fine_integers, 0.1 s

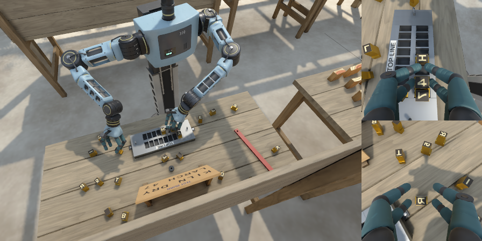R 365 -525 944, 37 -40 -84, -73 -69 0, 42, tips 19 -29 131, 19 29 131, -19 29 131, -19 -29 131. L 393 -211 933, -12 -55 -83, -98 22 0, 4, tips 19 12 128, 19 -8 127, -19 -19 131, -19 20 131. Base. Camera 882 -415 1791, -48 27 -84, 51 86 -1
36513,-52508,94397,25840,-11109,7633,4168,1858,-2863,13124,1857,2925,13074,-1857,2874,13107,-1857,-2890,13090,39263,-21063,93262,16424,-20565,5094,427,1857,1219,12822,1857,-828,12685,-1857,-1909,13074,-1857,2029,13072,0,0,0

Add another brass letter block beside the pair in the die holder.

36656,-52481,92827,25843,-11111,7625,4183,1858,-2871,13124,1857,2945,13076,-1857,2945,13108,-1857,-2938,13091,39203,-21006,92530,16433,-20582,5087,396,1857,1199,12888,1857,-793,12687,-1857,-845,12736,-1857,899,12714,-11,-8,-2
